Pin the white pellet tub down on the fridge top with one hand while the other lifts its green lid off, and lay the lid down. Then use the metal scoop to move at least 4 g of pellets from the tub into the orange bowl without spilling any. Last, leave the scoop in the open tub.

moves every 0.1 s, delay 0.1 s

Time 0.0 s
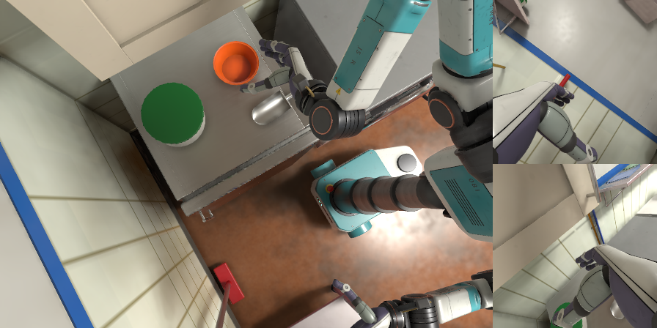C584 R506676323414548519534524591093t515490622i521603619m504605623r487605619l472601598e568597340 L544700196414505551550534580093t515510622i521397619m504395623r487394619l472399598e669747195

hold
Rt507504501i500503499m500501500
Rt534523501i501509496m500510498r500504498
Rt556553489i503523487m500522492r498514493l497504497
Rt550578469i505529479m500531485r497523486l494509493
Rt514585455i504525479m501534477r496528479l491515487
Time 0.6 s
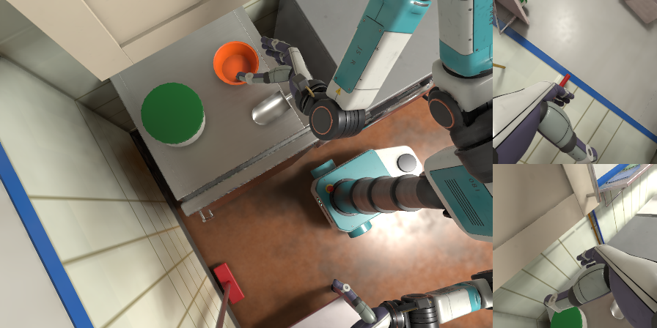C584 R506676323414548519534524591081t563525619i523620611m504621618r486615615l470604597e568597340 L544700196414505551550534580093t515510622i521397619m504395623r487394619l472399598e669747195

Rt483564462l492514485
Rt481531482i501503497m500508492r498511490l496505494
Rt490509496i500496503r499505494l498502497
Rt498501500i499484512m500490509r500499501l499500501
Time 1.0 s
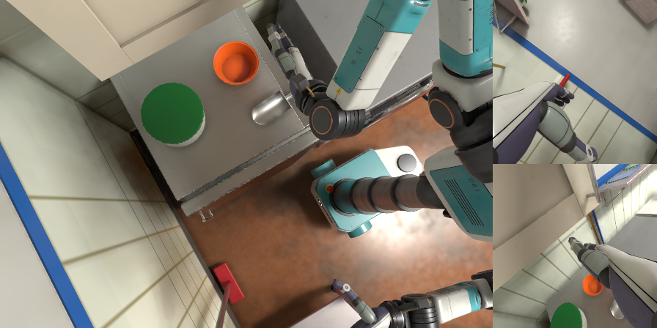C584 R506676323414548519534524591028t561600577i527638595m504648599r483639596l462618584e568597340 L544700196414505551550534580093t515510622i521397619m504395623r487394619l472399598e669747195

Rt501498501i498468515m500473516r501484512l501493506
Rt502497502i498459510m500457516r503463517l503478513
Rt504496502i498471504m500460508r503458513l505466512
Ri499486500r502466503l504470506
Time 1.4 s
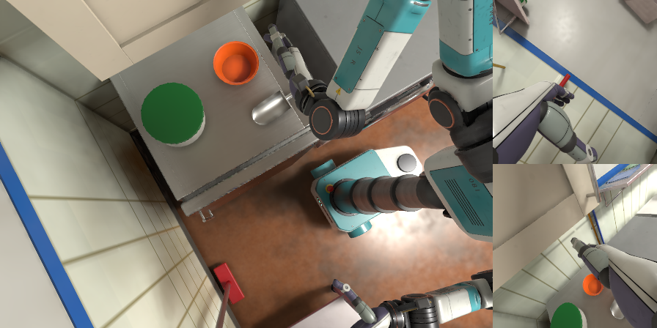C584 R506676323414548519534524591000t562598579i524599611m504612617r485614611l463603594e568597340 L544700196414505551550534580093t515510622i521397619m504395623r487394619l472399598e669747195

Ri499493499m500488499r501482499
Rm500494499r500492498
Ri500497499l501496499
R500501500l501497499 L500501500
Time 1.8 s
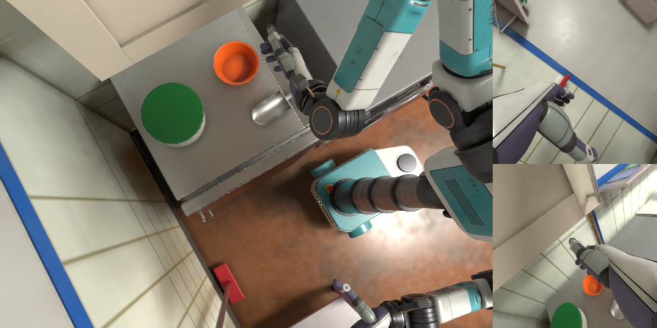C584 R506676323414548519534524591000t564596579i523589610m504594617r486588611l466579597e568597340 L544700196414505551550534580093t515510622i521397619m504395623r487394619l472399598e669747195

R500506500e500505499 L500506500e499507504
R500512500e501511499 L500512500e498515507
R501517500e502517499 L500517500e498521507
R501521500e500520499 L501521500e499522506
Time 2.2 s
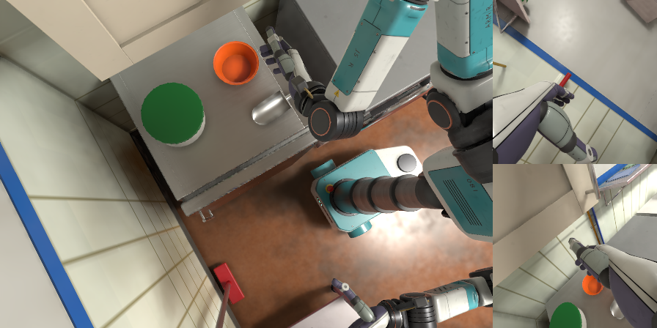C584 R506680323414548519534524591000t564596579i523588610m504593616r486587610l467577596e568602339 L544704196414505551550534580093t515510622i521397619m504395623r487394619l472399598e668752197

R500525500e497522498 L501526500e502522506
R500525500e496521498 L500525500e501522506
R500522500e499520498 L500522500e499521504
R500520500e501520499 L500520500e499521503
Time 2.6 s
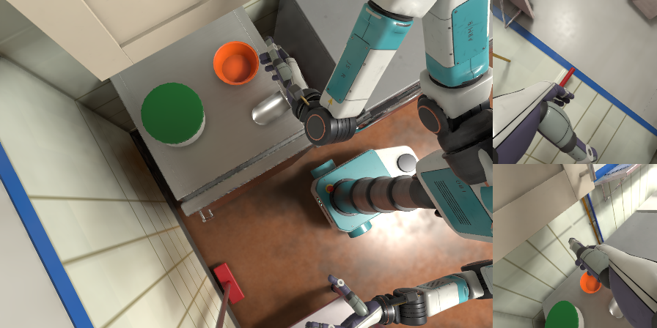C584 R506691323414548519534524591000t564596579i523588610m504593616r486587610l467577596e567611338 L544715196414505551550534580093t515510622i521397619m504395623r487394619l472399598e669762200

R500520500e500520500 L501520500e499521503
R500520500e500520499 L500520500e499521503
R500519500e501520500 L500519500e499521502
R500519500e501520500 L500520500e499521502
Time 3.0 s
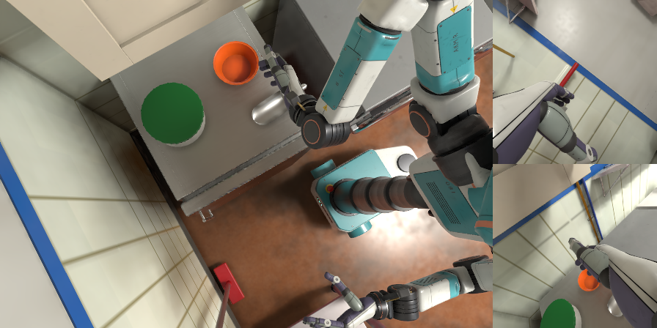C584 R506700323414548519534524591000t564596579i523588610m504593616r486587610l467577596e567620338 L544724196414505551550534580093t515510622i521397619m504395623r487394619l472398598e668771201

R501520500e500520499 L500520500e499521503
R501520500e500519499 L500520500e499521503
R500520500e500519498 L500519500e499521503
R499520500e500518497 L501520500e500521503
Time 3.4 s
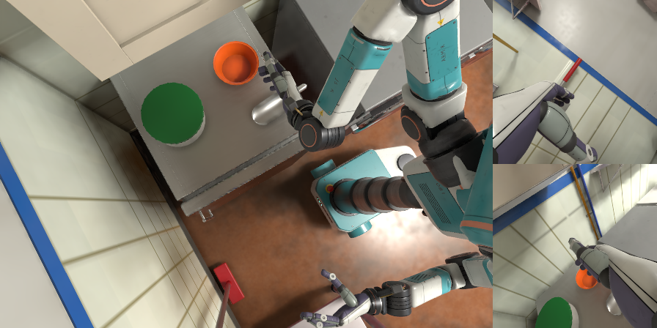C584 R506709323414548519534524591000t564596579i523588610m504593616r486587610l467577596e567628338 L544733196414505551550534580093t515510622i521397619m504395623r487394619l472398598e668780202

R499520500e500518497 L501520500e500521502
R499520499500500499500e499519497 L500519500e499521502
R499520499e498520498 L500518500e498521503
R499519499e499520498 L500517500e498521504
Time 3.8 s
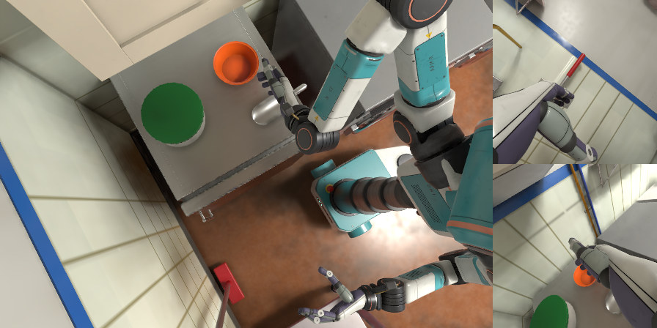C584 R505718322415548519534523591000t564596579i523588610m504593616r486587610l467577596e566636336 L544742196414505551550534580093t515510622i521397619m504395623r487394619l472398598e668789203

R499515500501500499500e502518499 L501513501e495521504
R500509500e502512500 L501507501e496515504
hold
hold
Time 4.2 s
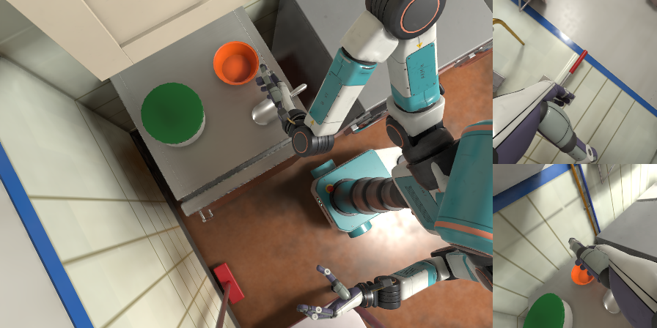C584 R505724322415549520534522591000t564596579i523588610m504593616r486587610l467577596e567642336 L544746196414505551550534580093t515510622i521397619m504395623r487394619l472398598e666796205

hold
hold
hold
R500500500
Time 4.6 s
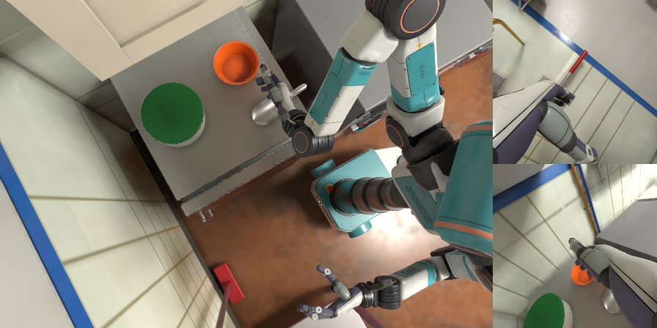C584 R505724322415549520534522591000t564596579i523588610m504593616r486587610l467577596e567642336 L544746196414505551550534580093t515510622i521397619m504395623r487394619l472398598e666795205

R498500500498501502500
R495499499495502504500
R491498498492503507500 L500500500
R487497497489504510500
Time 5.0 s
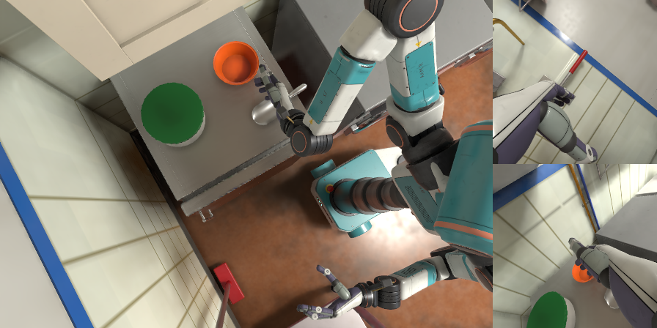C584 R502723322413545519535530589000t564596579i523588610m504593616r486587610l467577596e567643338 L544746196414505551550534580093t515510622i521397619m504395623r487394619l472399598e666795205

R483497497486505513500
R479496498482506516500e496515520
R477495498478508518500e495520524
R474493499475510520500e495522525
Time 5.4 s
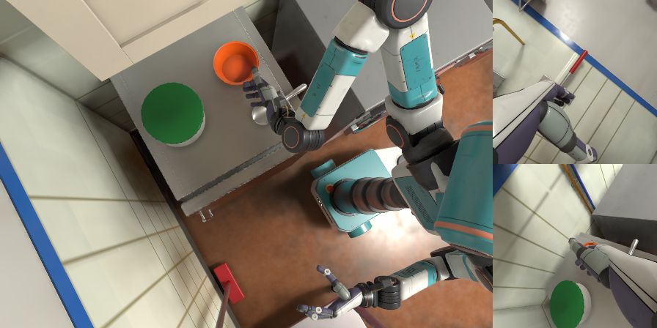C584 R493721321406529518533560573000t564596579i523588610m504593616r486587610l467577596e565649346 L544746196414505551550534580093t515510622i521397619m504395623r487394619l472398598e666795205

R471492500472512521500e495525525
R469492502469514522500e494528525
R468492505466516524500e494532526
R468493507464518524500e492536525
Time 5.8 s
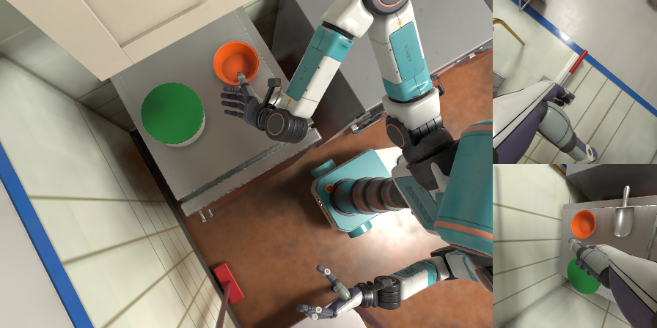C584 R480717322405508530517594531000t564596579i523588610m504593616r486587610l467577596e562661357 L544746196414505551550534580093t515510622i521397619m504395623r487394619l472398598e666795205

R467495509461519524500e492539524
R466496512459521523500
R466499515457522522500
R467503517456522522500
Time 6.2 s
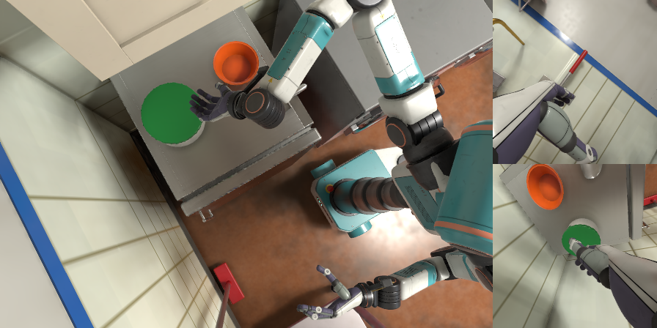C584 R465715328418504556483594469000t564596579i523588610m504593616r486587610l467577596e558679366 L544746196414505551550534580093t515510622i521397619m504395623r487394619l472398598e666795205

R467507518455523521500e492551514
R468511518455524519500e491549508
R469515517455524517500e490551504
R469520515455523516500e489554500
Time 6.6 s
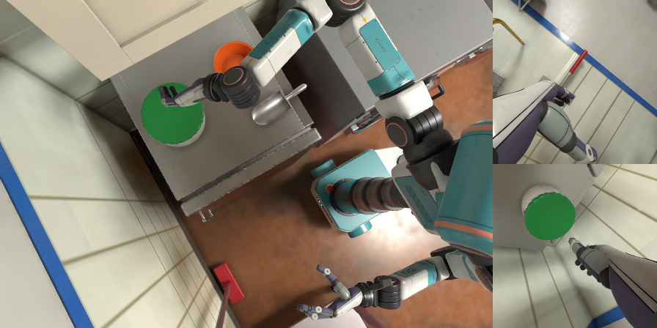C584 R452720336438529573443547433000t564596579i523588610m504593616r486587610l467577596e554701370 L544746196414505551550534580093t515510622i521397619m504395623r487394619l472398598e666795205

R470524514456523515500e490551496
R472529511457522513500
R473530507458521512500
R475533505460521510500e491546485
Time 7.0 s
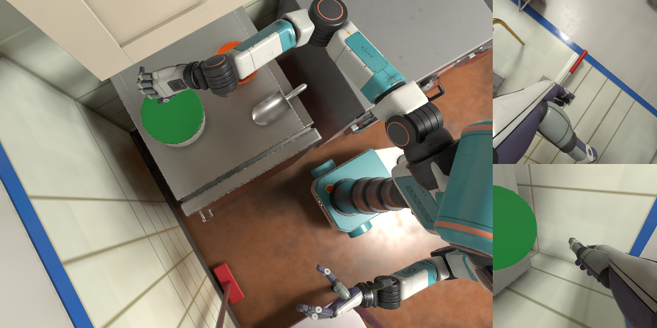C584 R440734341452564560417490445000t564596579i523588610m504593616r486587610l467577596e550723367 L544746196414505551550534580093t515510622i521397619m504395623r487394619l472398598e666795205

R477534502463519509500e492541483
R479534499466518508500e493537482
R483534496468517507500e494534481
R486533494470515506500e495531481
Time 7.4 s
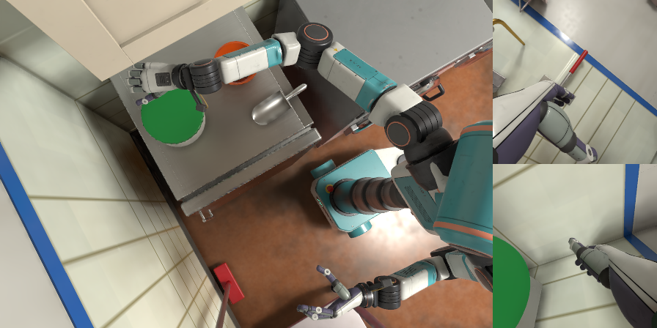C584 R430749339457584532410460484000t564596579i523588610m504593616r486587610l467577596e546740359 L545746196414505551550534580093t515510622i521397619m504395623r487394619l472398598e667795205

R486532493473514504500e496528480
R488529492477512503500e496524481
R491525491480510503500e497520483
R493522491484509502500e498516485
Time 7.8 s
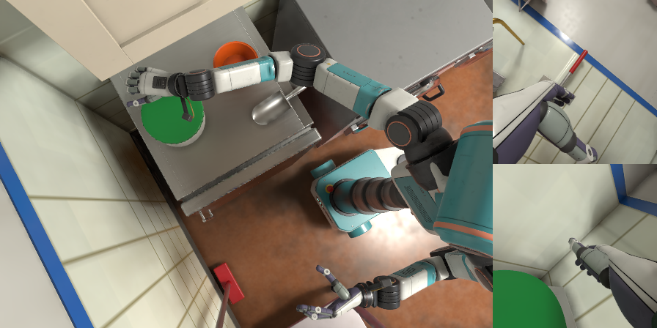C584 R425763335457590508412456516000t564596579i523588610m504593616r486587610l467577596e545750351 L544747196414505551550534580093t515510622i521397619m504395623r487394619l472398598e666795205

R495517493487507502500e498513487
R495514492490505501500e498510489
R496510492493504501500e498507491
R499505495496502501500
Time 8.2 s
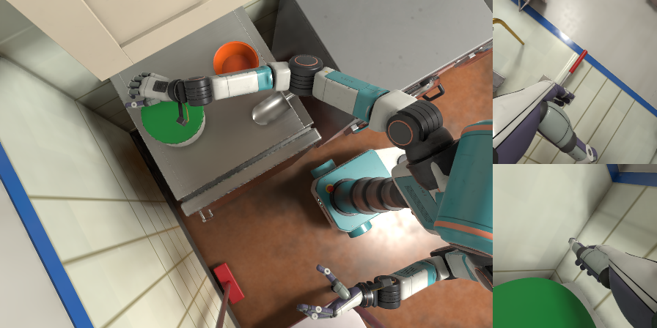C584 R423769332455589497415458531000t564596579i523588610m504593616r486587610l467577596e544755346 L544746196414505551550534580093t515510622i521397619m504395623r487394619l472398598e666795205

R500501497
hold
R500499501
hold
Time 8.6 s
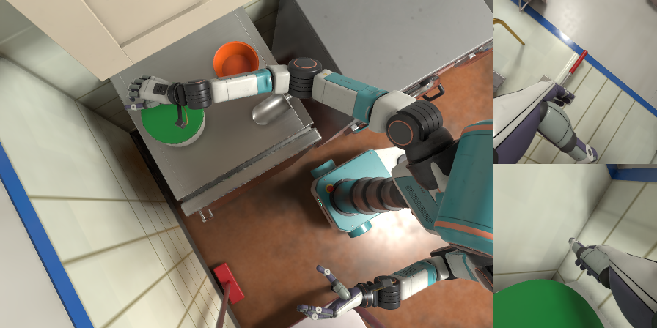C584 R422770331455589496415458532000t564596579i523588610m504593616r486587610l467577596e544755345 L544746196414505551550534580093t515510622i521397619m504395623r487394619l472398598e666795205

R501501501
R501510501
R501519501
R501525501
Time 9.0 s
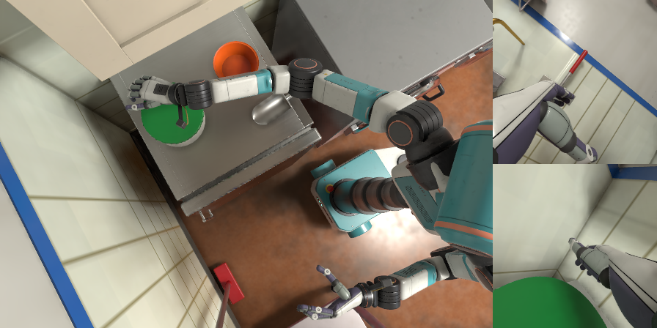C584 R423774331455589496415458532000t564596579i523588610m504593616r486587610l467577596e545757345 L544746196414505551550534580093t515510622i521397619m504395623r487394619l472398598e666795205

R502527500
R504523499
R507517498
R510509496
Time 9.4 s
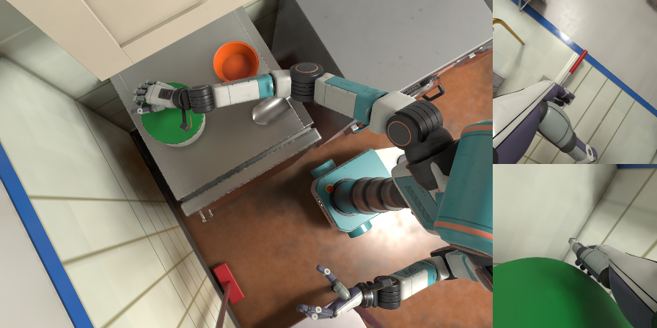C584 R424784331455589496415458532000t564596579i523588610m504593616r486587610l467577596e547761344 L544746196414505551550534580093t515510622i521397619m504395623r487394619l472398598e666795205

R512503495
R513502493
R516502491i500497500
R521502487i500496500l500496499
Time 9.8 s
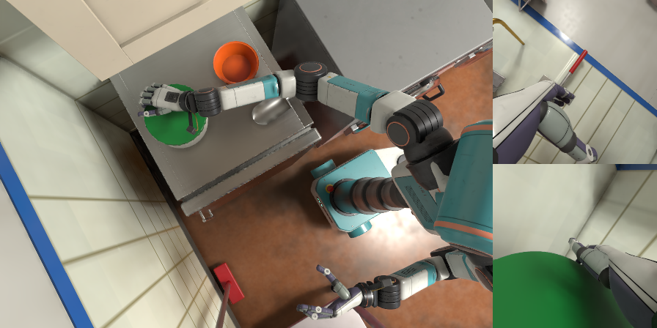C584 R429784329455589496415458531000t564596579i524592610m504593616r486588610l467579596e551763346 L544746196414505551550534580093t515510622i521397619m504395623r487394619l472398598e666795205

R525501483i500495500r500499501
R527501481i500494500l500495499
R528502481e516509505
R528501481i500495500l501496500
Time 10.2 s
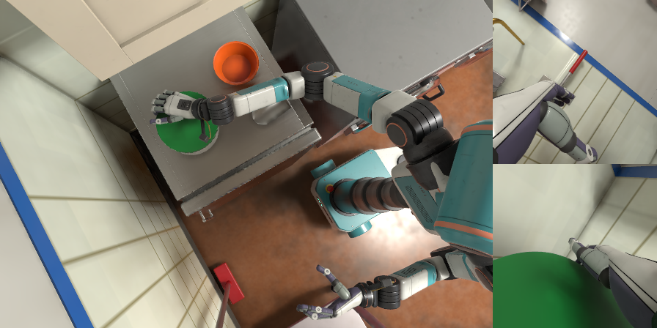C584 R440784322454589496415458531000t564596579i524590610m504593616r486587611l466577595e558767348 L544746196414505551550534580093t515510622i521397619m504395623r487394619l472398598e666795205

R528501482
R528502481i500495500
R527502481l501497500
R524501483
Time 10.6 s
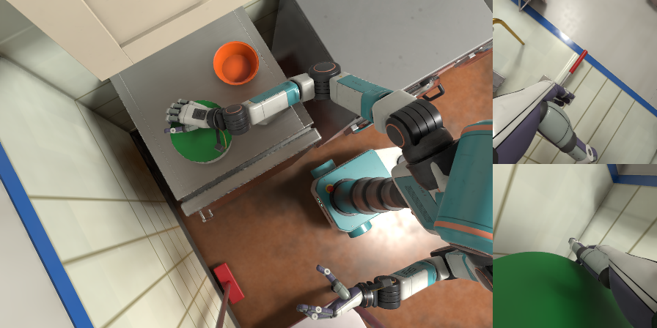C584 R451784314454589496415458531000t564596579i524589610m504593616r486587611l467576596e565771348 L544746196414505551550534580093t515510622i521397619m504395623r487394619l472398598e666795205

R517500487
R505497495l501497501
R495492501i499495499
R491481504e487489504
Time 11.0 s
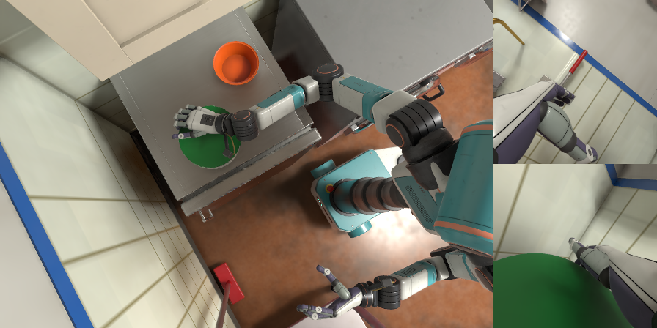C584 R454783312455589496415458531000t564596579i523585610m504593616r486587611l468574597e565772348 L544746196414505551550534580093t515510622i521397619m504395623r487394619l472398598e666795205

R491472504i500502500l500501500e484485506
R491464504i500504501l499503499
R491462504
R493468503i500502500
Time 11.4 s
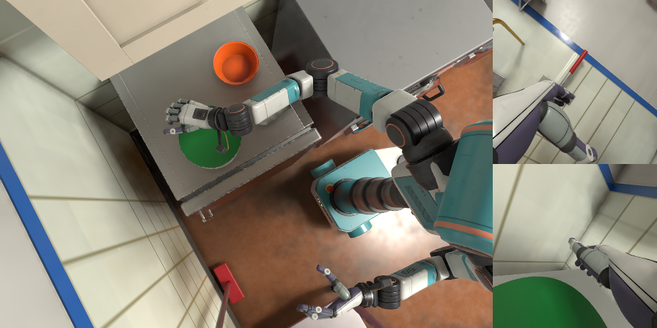C584 R450769314455589496415458532000t564596579i523588610m504593616r486587611l467576596e558766350 L544746196414505551550534580093t515510622i521397619m504395623r487394619l472398598e666795205

R496478502
R498489501
hold
R500500500
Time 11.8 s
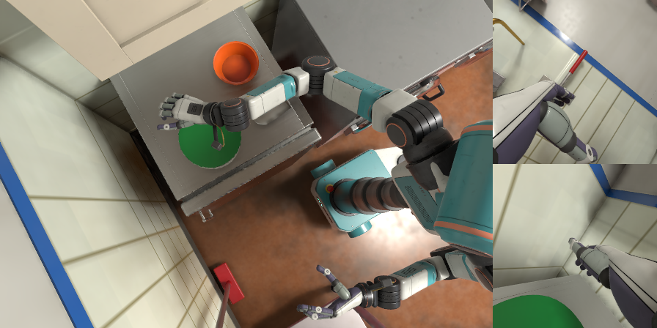C584 R448763314455589496415458532000t564596579i523589610m504593616r486587611l467577596e556763350 L544746196414505551550534580093t515510622i521397619m504395623r487394619l472398598e666795205

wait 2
Rt508489507i500503504m500501500
Rt511461525i499508508m500504503r501503503l501502502
Rt493432539i499512508m500505504r501510507l502510505
Rt455415535i498508506m500509506r501516507l503521503
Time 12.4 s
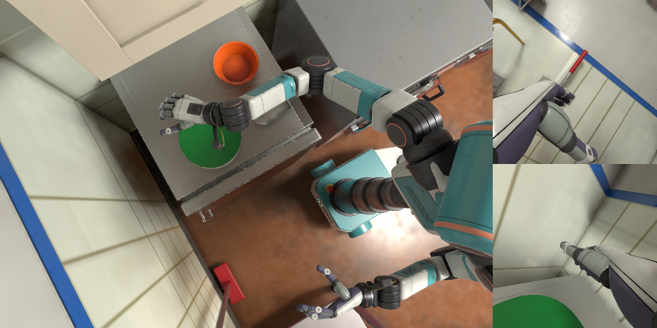C584 R448763314455589496415458532023t574559605i522597617m504597619r487591615l468580598e556763350 L544746196414505551550534580093t515510622i521397619m504395623r487394619l472398598e666795205

Rt446436519i499506502m500505504r501515504l504520500
Rt459461503m500506502r501507502l503515497
Rt482482497l502505499
Rt492492497i500501500r500501500
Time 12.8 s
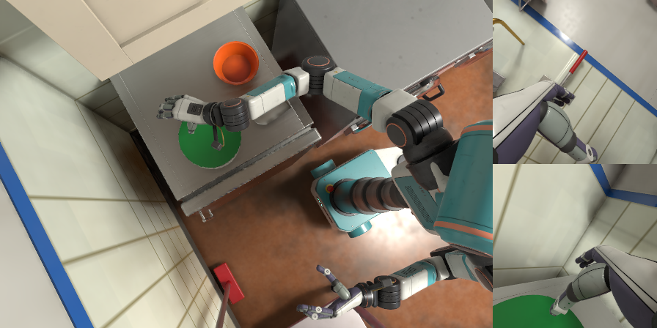C584 R448763314455589496415458532093t520494624i521603619m504604623r488605620l471602598e556763350 L544746196414505551550534580093t515510622i521397619m504395623r487394619l472398598e666795205

Rt495496498r500501500 Lt501503499i501489495m500486496r499492496
Lt502507497i502489495m500484495
Lt503510496i502489495m500487496
Lt502507497i502490494
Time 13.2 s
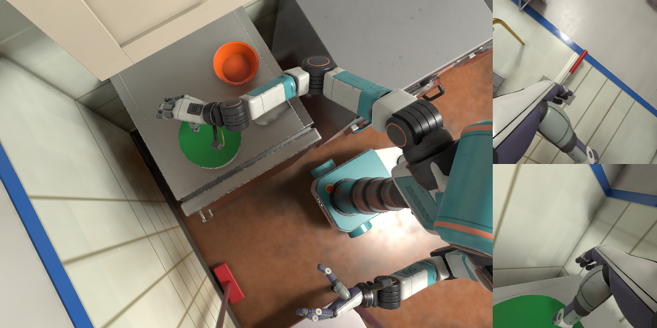C584 R448763314455589496415458532093t515490622i521603619m504605623r488606620l472601599e556763350 L544746196414505551550534580093t517516619i523386614m504380619r487387616l472399598e666795205

Li501490493
Li501491494
hold
hold
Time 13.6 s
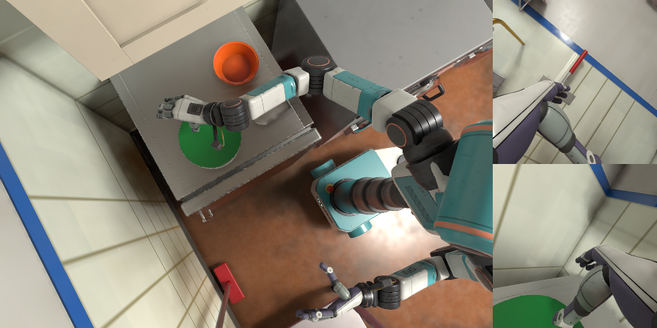C584 R448763314455589496415458532093t515490622i521603619m504605623r488606620l472601599e556763350 L544746196414505551550534580093t518520618i524374607m504379618r487386615l472398598e666795205

hold
hold
R504499503495503497500t500502500i500498501m500498500r500498500l500499501 L497501504500501500500
R507499507490506494500t500506500i500495502m500494500r500494500l500496502 L494503508500502499500
R508499509487508493500t500509500i500492502m500491500r500491500l500494503 L491504512500503499500
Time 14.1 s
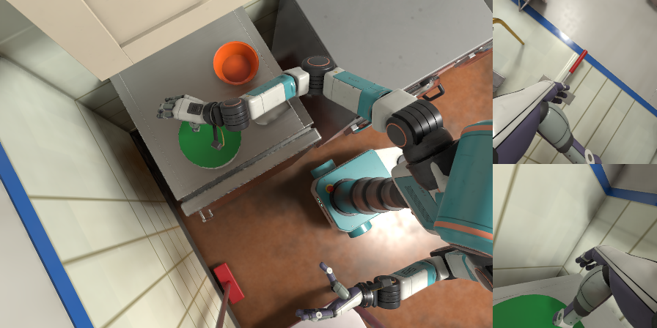C584 R450763315457590493415463536093t515491622i521602619m504604623r488604620l472601599e556764350 L543747197415505552551534579093t518520618i524374607m504379618r487386615l472398598e665796205

R509499509486509493500t500510500i500491502m500490500r500490499l500493504 L488506515500504498500
R510498509486508492500t500511500i500491502m500490500r500490499 L485507519499505498500
R510499509486508492500t500511500i500493502m500489500r500490500l500494502e500501498 L483508521499505498500
R509499510486509492500t500510500i500492501m500494500r500495500l500493503e500501498 L482509522500506497500
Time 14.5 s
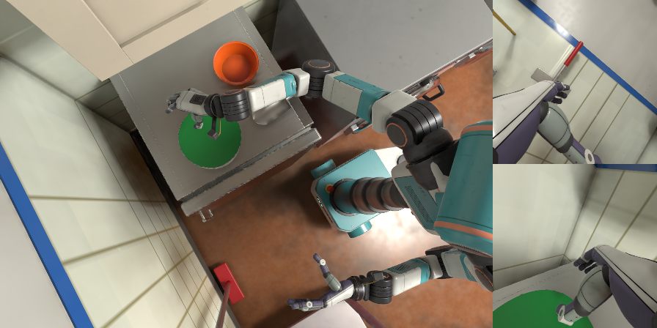C584 R454763318466591478417482552072t515504622i521591622m504591623r488591619l472593603e556765348 L538750204419508557557533576093t518520618i524374607m504379618r487386615l472398598e660796205

R509499510486509493500t500501500i500493500m500495500r500494500l500493502 L482509523500506497500
R510499509486508493500t500499500i500495500m500496500 L481509524500506498500
R510499509486508492500t500499500l500499500 L481509524500506498500
R509499509486508492500t500502500l500501500 L482509523499506497500
